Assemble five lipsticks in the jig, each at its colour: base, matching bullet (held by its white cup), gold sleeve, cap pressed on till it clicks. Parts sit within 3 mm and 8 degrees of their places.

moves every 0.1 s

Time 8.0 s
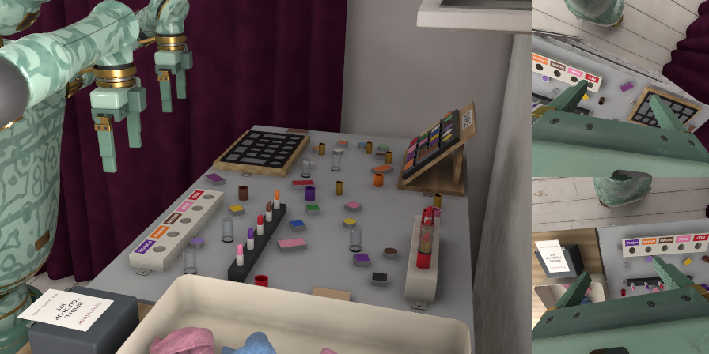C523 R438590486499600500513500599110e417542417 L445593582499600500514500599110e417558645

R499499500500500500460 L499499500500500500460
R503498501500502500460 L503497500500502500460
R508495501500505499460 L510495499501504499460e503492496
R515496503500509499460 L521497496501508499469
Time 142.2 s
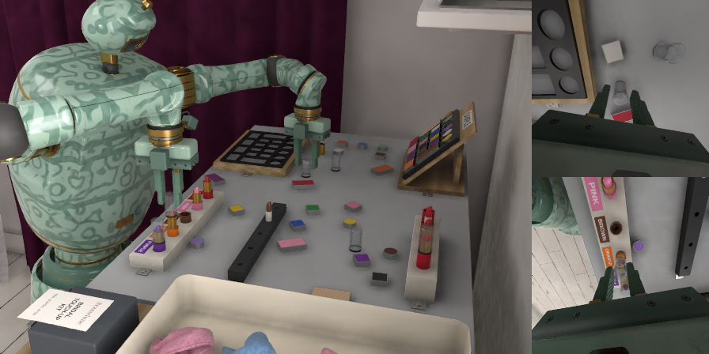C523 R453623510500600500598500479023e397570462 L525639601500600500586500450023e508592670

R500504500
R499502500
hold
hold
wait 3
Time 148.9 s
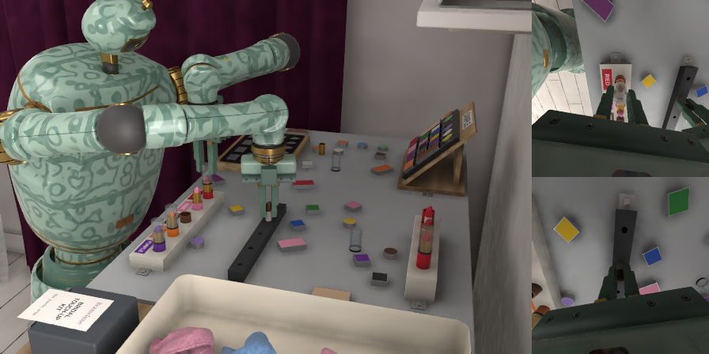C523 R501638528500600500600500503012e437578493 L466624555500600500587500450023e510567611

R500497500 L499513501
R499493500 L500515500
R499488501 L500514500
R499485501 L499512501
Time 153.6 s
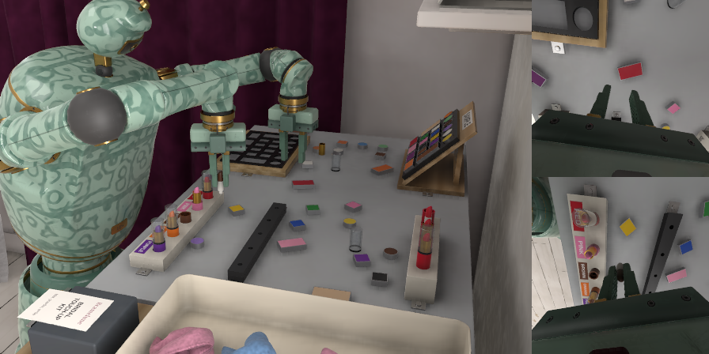C523 R476623533500600500600500503012e434567473 L515627579500600500592500460034e503583650

B512450569
B513447573
B513447573
B512448571
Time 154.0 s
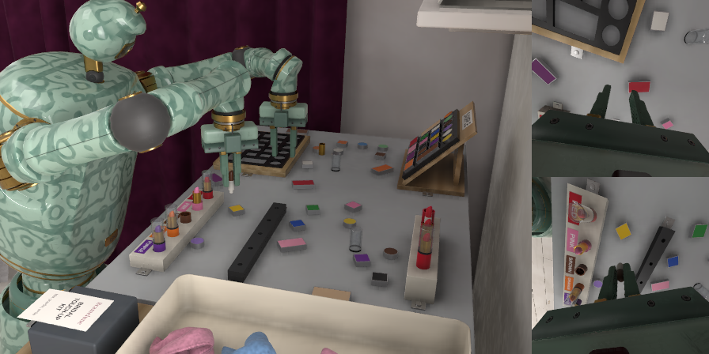C523 R482623534500600500596500527012e453567466 L509627589500600500599500484034e482583655

B511452566
B510458558
B508465549
B506473538
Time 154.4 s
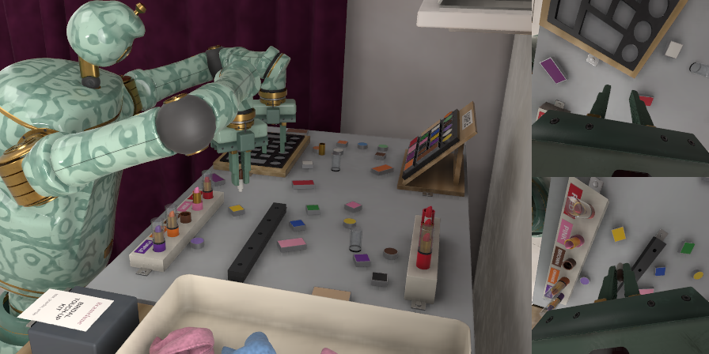C523 R486623535500600500590500544012e470567464 L503627595500600500600500502034e465583655

R499499501 B504482524
B502492511
hold
hold
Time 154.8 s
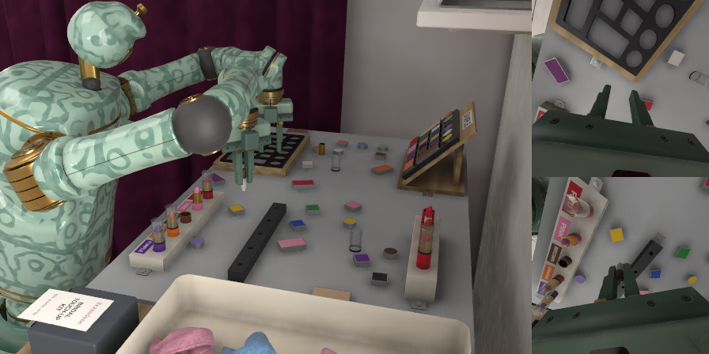C523 R487623536500600500587500548012e475567464 L501627596500600500600500507034e460583654

hold
hold
R498497499 L503496504
R494494498500501500500 L508492511
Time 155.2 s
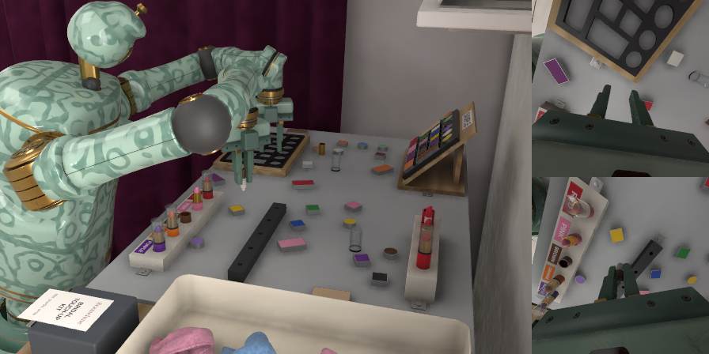C523 R487623536500600500588500548012e475567464 L502627597500600500600500507034e460583654

R487494495500502500500 L517494522
R480496491500502500500 L525498531
R473499489500503500500 L530502537
R469501487500504500500 L532504539501500500500
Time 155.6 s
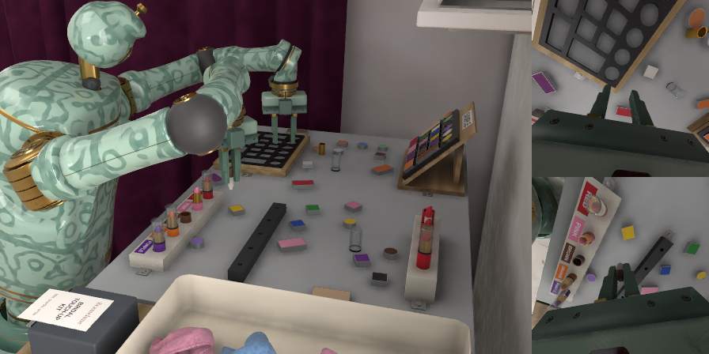C523 R479621533501600500589499545012e473566460 L512626609500600499600500506034e459584656

R468503487500505501500 L532505539
R468504486500505501500 L532506539
R468506486500505500500 L532506539
R469507487500504500500 L532506539
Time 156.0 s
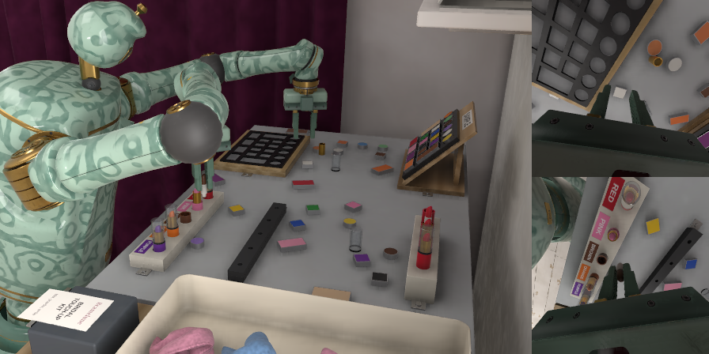C523 R465623527501600500592499538012e472567454 L527629626499600499600501506034e462588653

R475509490500503501500 L530508537
R483511493500503501500 L526511531
R490510496 L517512521
R496506499 L507511509
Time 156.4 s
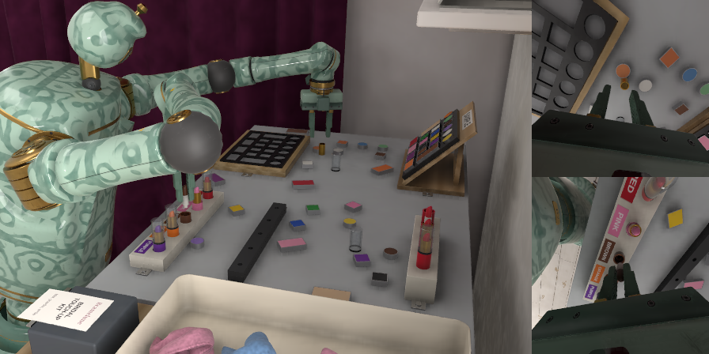C523 R457627523501600501594499535012e472570452 L537633639499600499600501507034e468591647

R498503500 L502506503501500499500
hold
L500499499501500500500
hold
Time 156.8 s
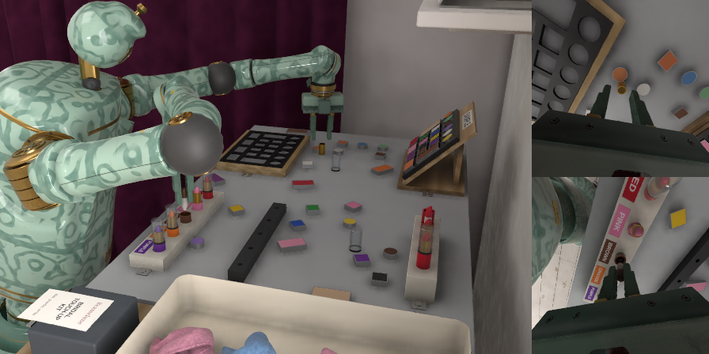C523 R457628523500600500594500535012e472571452 L539635640500600500600500507034e468592647

hold
hold
hold
R500500501 L501502499
R499502502 L502505498
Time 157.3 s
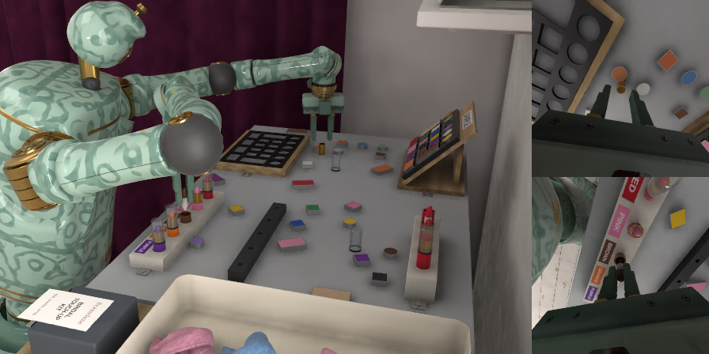C523 R457629523500600500594500535012e473571452 L539636640500600500600500507034e468592646

R499504501 L501509499
R499505501 L500511500
R500505501 L500511500
R500505500 L500510500
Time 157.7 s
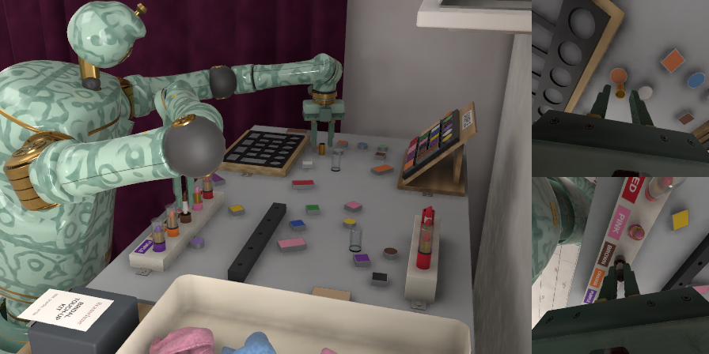C523 R457631524500600500594500535012e473572453 L539641639500600500600500507034e468595646

R499505500 L499506500
R499505500 L499502500500500500477
R499505500
R499504499
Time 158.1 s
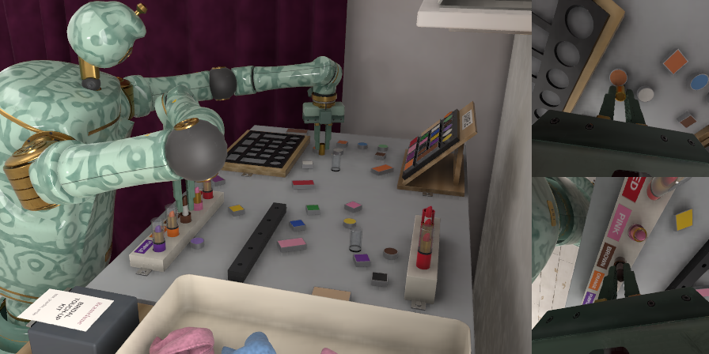C523 R457633524500600500594500535012e474574453 L539642639500600500600500507017e468596646

hold
hold
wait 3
R499503500
R499506500 L499497499
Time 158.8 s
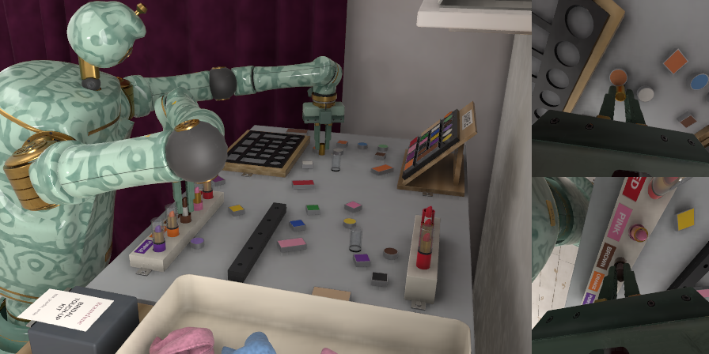C523 R457634524500600501594500535012e474574453 L539642639500600500600500507017e468596646

R500506500 L499493499
R500506500 L499488500
L500485500
L500485500
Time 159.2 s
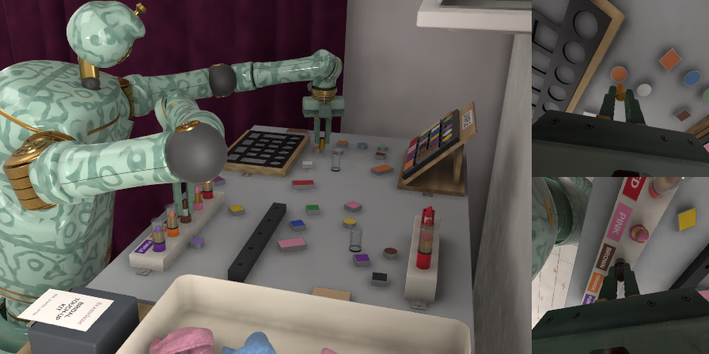C523 R457635524500600500594500535012e474575453 L539637639500600500600500507017e469593646

R499502500 L500488500
R499500500500500500511 L500492500
R499499500 L500496500
hold
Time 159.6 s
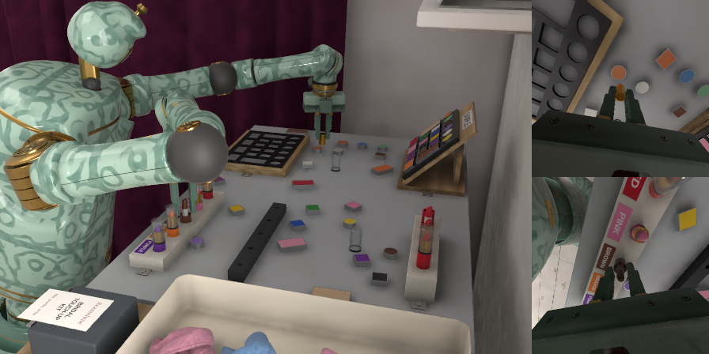C523 R457635524500600500594500535023e474575453 L539634639500600500600500507017e469592645

hold
R500499500
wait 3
R499495500 L496494495
R499489500 L491489488
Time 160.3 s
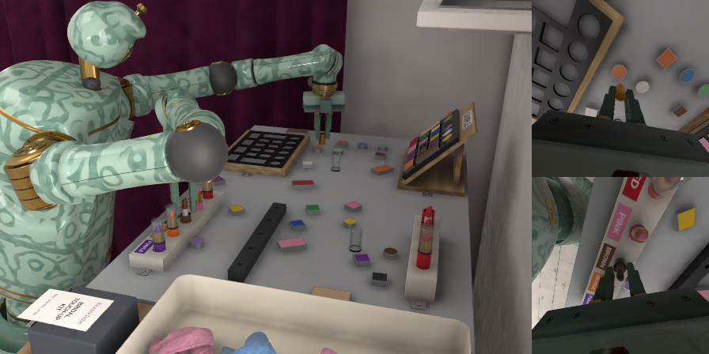C523 R457634524500600500594500535023e474574453 L539634638500600500600500507017e469591646

R499483500 L483487477
R500480500500500500517 L475489466499500500500
R504480499 L471493459
R511482497 L469494457
